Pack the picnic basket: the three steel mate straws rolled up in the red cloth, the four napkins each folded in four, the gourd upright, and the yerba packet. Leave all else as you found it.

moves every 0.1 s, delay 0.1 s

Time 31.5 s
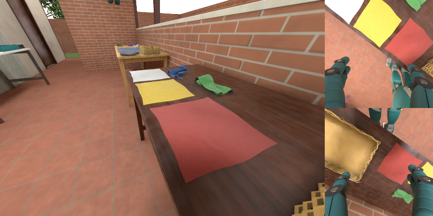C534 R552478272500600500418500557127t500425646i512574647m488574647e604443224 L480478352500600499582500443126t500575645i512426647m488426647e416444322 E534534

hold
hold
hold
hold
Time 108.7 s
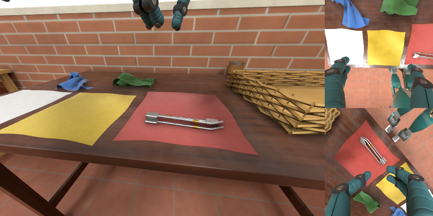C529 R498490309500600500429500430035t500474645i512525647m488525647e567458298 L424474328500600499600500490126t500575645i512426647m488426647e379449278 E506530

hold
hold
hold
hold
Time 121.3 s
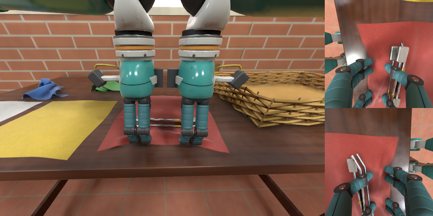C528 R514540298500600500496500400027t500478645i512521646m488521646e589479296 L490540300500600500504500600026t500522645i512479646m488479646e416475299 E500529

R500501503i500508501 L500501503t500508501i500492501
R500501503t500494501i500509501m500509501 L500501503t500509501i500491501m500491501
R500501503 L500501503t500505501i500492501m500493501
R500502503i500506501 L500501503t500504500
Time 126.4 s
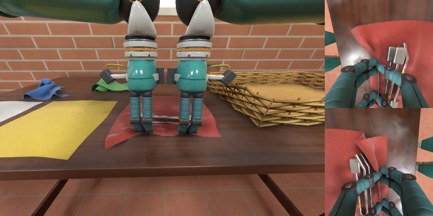C528 R514541304499600490496490401000t500495641i512508644m488508644e588479297 L490541305500599490504510599000t500506642i512491644m488491644e417476299 E500529

R500504502 L499503502i500506499
Rt500504499 Lt500495498m500506498
R501504502
hold
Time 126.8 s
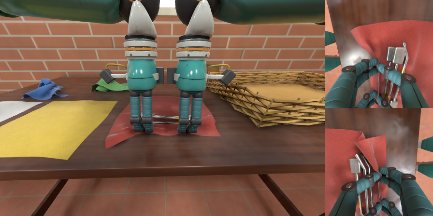C528 R514541304499600490496490401000t500495642i512508644m488508644e588479297 L490541306500599490504510599000t500505642i512491645m488491644e417476299 E500529

Rt500504498i500494499 Li500506498
Rm500494499
Rt500505498
R501503502m500494498 L499502502
R501501503i500494498 L499500502
R501498503m500494498 L500497503
R501494503500500500500t500506497 L500493504
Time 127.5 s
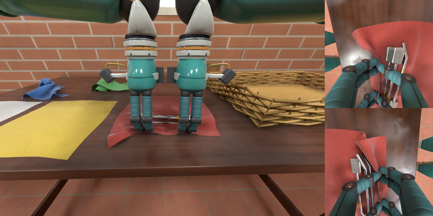C528 R514540304499600490496490401000t500494643i512507645m488507645e588479297 L490540306500599490504510599000t500505642i512492644m488492644e417475299 E500529

R501492504i500494498 L500491504
R500492504 L500491503t500494498m500505499
R500491504 L500492503
R500491505t500507497 L500492505i500506498
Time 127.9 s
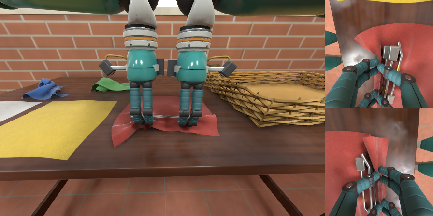C528 R514537306499600490496490401000t500494643i512507645m488507645e588477297 L490537307500600490504510599000t500505643i512492644m488492645e417473299 E500529

R501492505 L500492505t500494497m500506498
R501493505 L500492505t500493497
R500493506i500493497m500494497 L500493505
R500493506 L500493506i500507498
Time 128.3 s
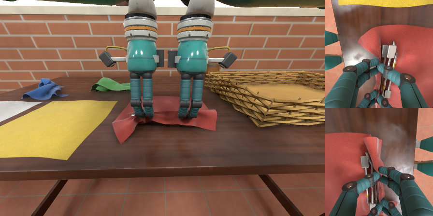C528 R514533308499600490496490401000t500494643i512507645m488507645e588475297 L490533309500600490504510599000t500505643i512493645m488493645e417471300 E500529

R501493506 L500493506m500507498
R501493507 L500493506
R500494506 L500495505t500492496m500507497
R500496504 L500497504i500507497m500507497
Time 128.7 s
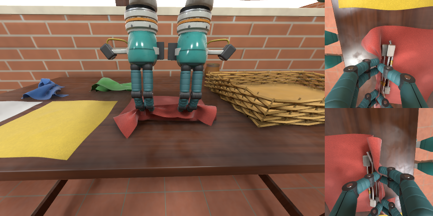C528 R514530311499600490496490401000t500494643i512507645m488507645e587473298 L490530312500600490504510599000t500506643i512493645m488493646e418470300 E500529

R500498503 L500498503
hold
R501500500
hold
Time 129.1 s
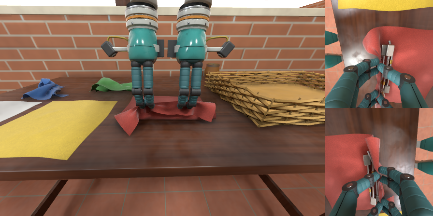C528 R514529312499600490496490401000t500494643i512507645m488507645e587473298 L490529313500600490504510599000t500506643i512493645m488493645e418469300 E500529

hold
hold
hold
R500500502499500500500 L499500503499500501500
R501500505498500500500 L499500505498500501500
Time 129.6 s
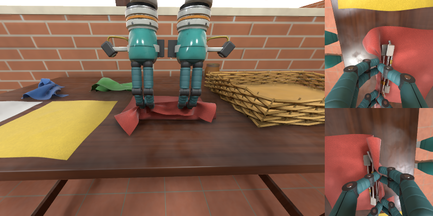C528 R514529312499600490496490401000t500494643i512507645m488507645e587473298 L490529313500600490504510599000t500506643i512493645m488493645e418469300 E500529

R501501509498500500500 L500501508498500500500
R501501510497500500500 L500501511497501500500
R501501511497500500500 L499501512497500500500
R502501512497500500500 L500501512497500500500
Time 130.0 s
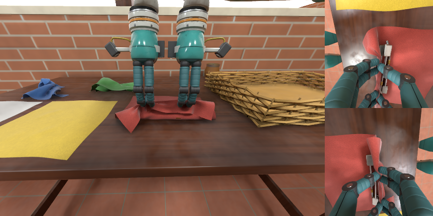C528 R515529315499599487496487401000t500494643i512507645m488507645e586473298 L490529316499599486504514599000t500506643i512493645m488493645e420469301 E500529

R502502511496500500500 L500502511496500500500
R501502511495500500500 L500503511495500501500
R501504511495500500500 L499504512495500501500
R501505511494500500500 L500505511495500500500
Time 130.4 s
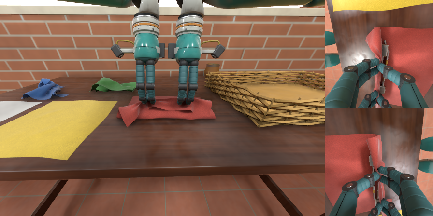C528 R515530320499598480496480402000t500494643i512507645m488507645e583474299 L491530321499598480504520598000t500506643i512493645m488493645e424470301 E500529

R501507510494500500500 L500507510494500500500
R501508510494500500500 L499508509494500501500
R501508509494500500500 L499509509494500501500
R501509508495500500500 L500509508495500500500
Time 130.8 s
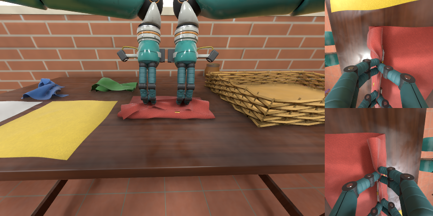C528 R515533324499596471496471404000t500494643i512507645m488507645e578476300 L491533325499596471504529596000t500506643i512493645m488493645e429472302 E500529

R501510506496500500500 L500510507496500500500
R501510505496500500500 L499510506496500501500
R501508504497500500500 L499509504496500501500
R501507503498500500500 L499507502
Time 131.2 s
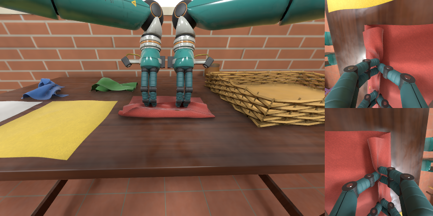C528 R515537327499593465496465407000t500494643i512507645m488507645e574478301 L491537328498593464504536593000t500506643i512493645m488493645e434475303 E500529

L499504500499500500500
R500501500499500500500 L499503500
hold
L499502500
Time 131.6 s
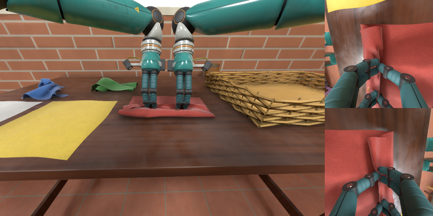C528 R515538328499593462496462408000t500494643i512507645m488507645e572479301 L491538329498592462504538592000t500506643i512493645m488493645e436476303 E500529

hold
R501499501i500494498m500494498 L499501500t500492497i500506498
R501498503501500500500t500501499i500499499m500498499 L499500501501500500500t500498499i500501499m500502499
R501497503t500493502i500505501m500505501 L499499502t500506501i500495501m500495501
R501497502t500490502i500508501m500507501 L499499502501499500500t500510502i500492501m500492501
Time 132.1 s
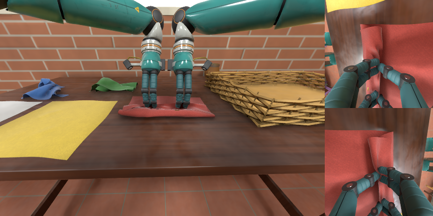C528 R515538328499593463496463407000t500494643i512507645m488508645e572479301 L491538329498593462504538593000t500506644i512493645m488493646e436475303 E500529

Rt500490503i500508502m500507502 Lt500510502i500492502m500492501
Rt500495502m500504501 L500500500t500506501i500495501
Lm500498500
hold
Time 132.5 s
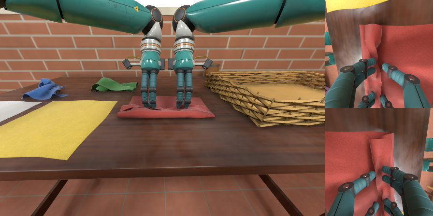C528 R516537329499593463496463407014t500484646i512515647m488515647e572478301 L491538330498593463504537593014t500516645i512485647m488485647e435475303 E500529

hold
R499497499502500500500m500501500 L500496500502500500500t500502500i500498500m500498500
R499493499505500500500t500497500i500503500m500503500 L500492499504500500500t500504500i500496500m500496500
R499489498507500500500t500492500i500508500m500508500e511489500 L501488498507500500500t500508500i500492500m500492500
R499489497509501500500t500497500i500502500m500503500 L501488497508500500500t500504500i500496500m500496500
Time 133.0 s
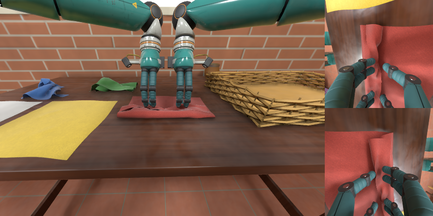C528 R515536328499594466496466406016t500483646i512516647m488516647e574477301 L491536329498594466504534594018t500518645i512483647m488483646e434474303 E500529

R499492496509501500500t500491500i500509500m500509500 L501492496509500499500t500508500i500491500m500491500
R500497495509500499500t500497500i500503500m500503500 L501497495509500499500t500504500i500496500m500496500
R500500493509500499500t500490500i500510500m500510500 L500500493509500499500t500509500i500490500m500491500
R500501491509500500500t500498500i500502500m500502500 L500500491509500500500t500503500i500496500m500497500
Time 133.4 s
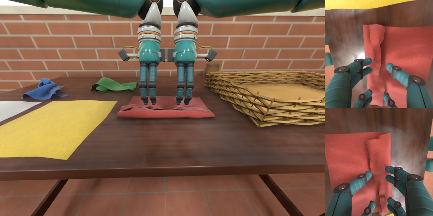C528 R515532327499598479496479402032t500475646i512523647m488523647e579473300 L491532328499598479504521598034t500526646i512475647m488475647e428471302 E500529

R501500490509500500500t500491499i500509499m500509499 L500500489509500500500t500509500i500490500m500491500
R500500489509500500500t500498499i500503499m500503499 L501500489509500499500t500503500i500497500m500496500
R500500490508500500500t500491500i500510500m500510500 L500500490507500499500t500508500i500492500m500492500
R500500493505500500500t500493500 L500500492505500500500i500495500
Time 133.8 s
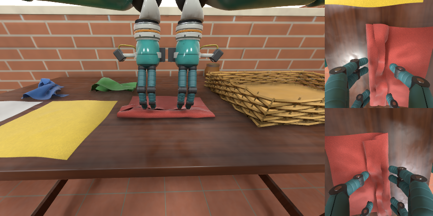C528 R515533323499600494495494400046t500468646i512530646m488530646e585473299 L491533324500600493504507600049t500534646i512467647m488468647e422470301 E500529

R500500497i500506500 L500500496
hold
hold
hold
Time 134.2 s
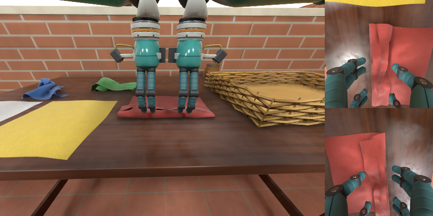C528 R515533321499600498495498400059t500461646i512537647m488537647e586473298 L491533322500600498504502600059t500539646i512463647m488463647e420470301 E500529

R500503499 L501503500
R500507500501500499500 L501507500
R501511500 L500511500
R501512500500499499500 L500513500501501500500
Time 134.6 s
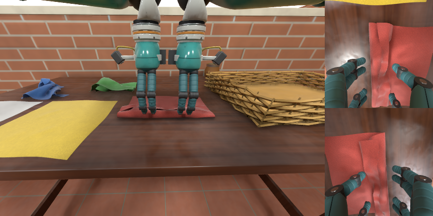C528 R515534321500600499495499400060t500461646i512538647m488538647e586473298 L491534322500600498504502600059t500539646i512463647m488463647e421470301 E500529

R500511500 L500512500
R500508500 L500508500
R500504500
R500502500
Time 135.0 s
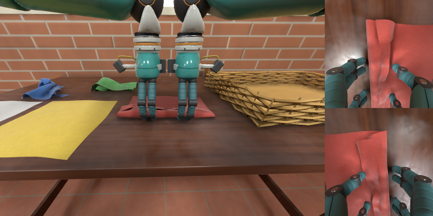C528 R515539321501600499496499400060t500461646i512538647m488538647e586476298 L491539322500600499505501600059t500539646i512463647m488463647e421473301 E500529

L500500500
R500500500
hold
R500500500
R500501500 L500501500
hold
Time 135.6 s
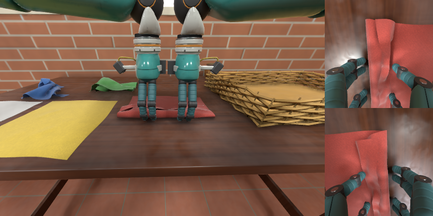C528 R515539321501600499496499400060t500461646i512538647m488538647e586476298 L491539322500600499505501600059t500539646i512463647m488463647e421473301 E500529

R500501500t500503500i500497500m500497500 L500502500t500497500i500503500m500503500
R500501500t500504500 Lt500496500
Rt500503500 L500501500t500497500
R500501500t500504499i500497499m500497499 L500501500t500496499i500503499m500503499
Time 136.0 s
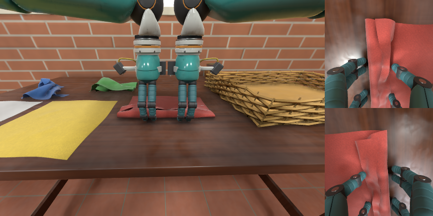C528 R515540321501600499496499400056t500463646i512536647m488536647e586476298 L491540322500600499505501600056t500537646i512464647m488464647e421473300 E500529

Rt500504500i500496500m500496500 L500502500t500496500i500504500m500504500
Rt500503500i500498500m500498500 Lt500497500i500502500m500502500
Rt500506499i500496500m500495500 Lt500494499i500505499m500504499
R500501500t500502500i500499500m500499500 Lt500499500i500501500m500501500
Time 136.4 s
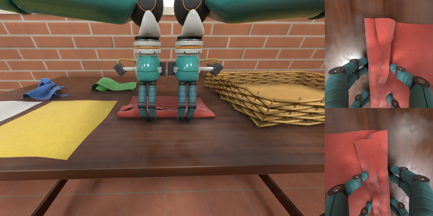C528 R515540321501600499496499400049t500467645i512533646m488532647e586476298 L491540322500600499505501600048t500533645i512468647m488468646e421474300 E500529

Rt500505499i500496499m500496499 L500501500t500495499i500504500m500504500
R500501500t500498500i500499500m500500501 L500501500t500492498i500507499m500507499
R500502500m500501500 L500501500t500494499i500505499m500505499
Rt500497501i500501501m500501500 Lt500497500i500504500m500503500
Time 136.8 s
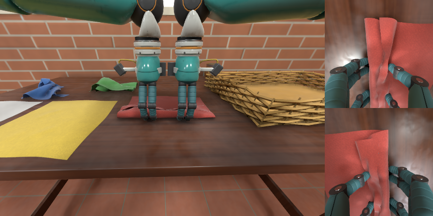C528 R515540321501600499496499400042t500471645i512530646m488530646e586477298 L491540322500600499505501600039t500527644i512471646m488472646e421474300 E500529

Rt500498501 L500501500t500500501
L500502500
Rt500497501 Lt500501501
L500502500
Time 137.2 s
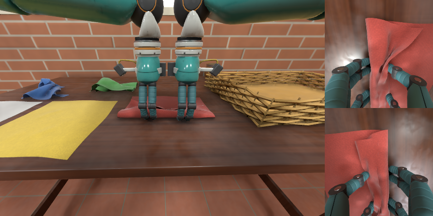C528 R515540321501600499496499400044t500469645i512530647m488530646e586477298 L491540322500600499505501600034t500525644i512474646m488475646e421474301 E500529

Rt500502500i500497500m500497500 L500501500i500501501m500500501
Ri500498500m500498500 Lt500501501m500499501
Rt500507499i500495499m500495500 Lt500502500i500499500
R500501500t500511497i500491498m500493498 Lt500503501m500499500
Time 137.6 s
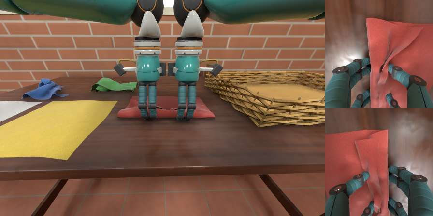C528 R515540321501600499496499400042t500470645i512529647m488529646e586477298 L491540322500600499505501600034t500525645i512474647m488474646e421474301 E500529

Rt500511497i500491498m500492498 Lt500501501i500502500m500503500
Rt500509498i500492499m500493499 Lt500497500i500503500
Rt500507499i500493499m500494499 L500501500t500494499i500505499m500505499
R501501500t500506499i500494499m500495499 Li500505499
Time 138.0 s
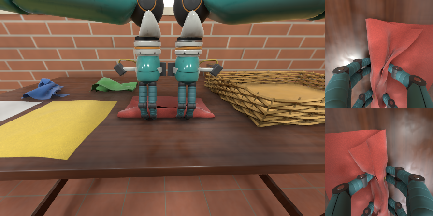C528 R515540321501600499496499400026t500479643i512522645m488522645e586477298 L492540322500600499505501600033t500525645i512475647m488476647e421474301 E500529

Rt500504500m500496500 Lt500495499i500505499m500503499
Rt500500501i500498501m500499501
Rt500500501m500499501 Lt500496499i500504499m500502500
Ri500498500 Li500504499
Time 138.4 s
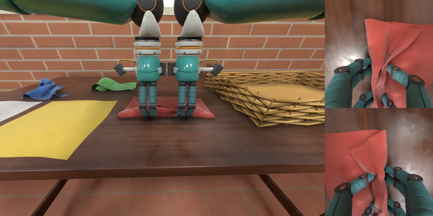C528 R515540321501600499496499400021t500482643i512520645m488520645e586477298 L492540322500600499505501600027t500522645i512477646m488479646e421474301 E500529

Rt500502500i500497500m500497500 Lm500502500
Rt500505499i500494499m500495499
Rt500506498i500493498m500494498 Lt500496499
Rt500507498i500493498 Li500504499
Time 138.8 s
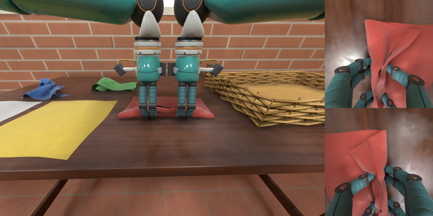C528 R515540321501600499496499400021t500482644i512520646m488519646e586477298 L492540322500600499505501600026t500522645i512478646m488480646e421474301 E500529

Rt500502500i500497500m500498500 L500502501
R500501501
L500501500
Rt500503499i500496499m500497499
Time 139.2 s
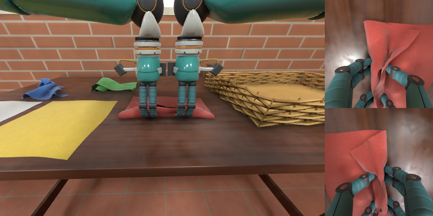C528 R515540321501600499496499400019t500483644i512519646m488518646e586477298 L492540323500600499505501600025t500521644i512479646m488480646e421474301 E500529

R501501500t500504499i500495499m500496499
hold
Rt500502500i500496499m500497500
Rt500502500
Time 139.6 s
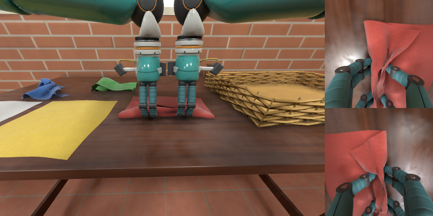C528 R515539321501600499496499400016t500484644i512517646m488517646e586476298 L492540322500600499505501600025t500521644i512479646m488480646e421474301 E500529

hold
Rt500503500i500496499m500497499
R501502500
hold
R500502500
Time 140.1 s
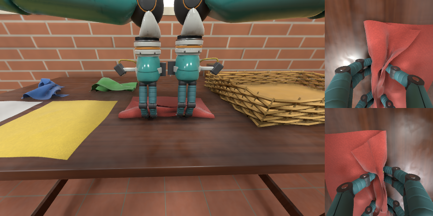C528 R515539321501600499496499400016t500484644i512517646m488517646e586476298 L492540322500600499505501600025t500521644i512479646m488480646e421474301 E500529

Rt500503499i500496499
Rm500497499
Rt500503499i500495499m500496499
Rt500503500m500496499
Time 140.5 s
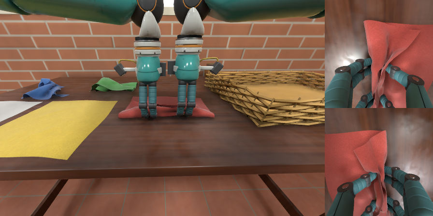C528 R515539321501600499496499400013t500487643i512516646m488516646e586476298 L492540322500600499505501600025t500521644i512479646m488480646e421474301 E500529

Rt500503500i500495499m500495499
Rt500504499i500494498
Rt500505499i500493498m500494499
R501504500t500506498m500494498
